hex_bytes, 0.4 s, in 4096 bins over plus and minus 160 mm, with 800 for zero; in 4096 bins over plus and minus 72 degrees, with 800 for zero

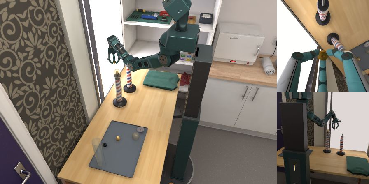R -217 888 1487, 0 100 0, 15 0 -99, 23, tips 0 -20 152, 18 10 152, -17 10 152. Base. Camera 1271, -1 64 77, 100 1 0

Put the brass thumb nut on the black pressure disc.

BD85A489B800800800F178007E28128408208267CC81A820800800800
